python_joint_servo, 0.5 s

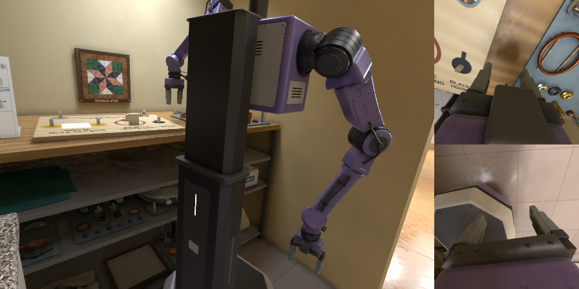R joints 39 23 39 64 -147 -26 118, 200 -240 421, 0 0 -100, 0 -100 0, 94. L joints 147 11 -76 129 60 -49 -7, 158 558 961, 0 0 -100, 100 4 0, 64. Torso joints 758. Base. Camera -597 -453 1082, 72 64 -27, 68 -73 7
right.servo_j([0.686, 0.398, 0.689, 1.118, -2.564, -0.456, 2.063])
right.gripper.move(0.094)
left.servo_j([2.558, 0.188, -1.318, 2.256, 1.054, -0.853, -0.128])
left.gripper.move(0.064)
torso.move(0.758)
base.move(0.000, 0.000, 0.000)

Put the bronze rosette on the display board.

right.servo_j([0.687, 0.399, 0.689, 1.119, -2.565, -0.457, 2.064])
left.servo_j([2.494, -0.141, -0.974, 2.316, 1.182, -0.910, 0.412])
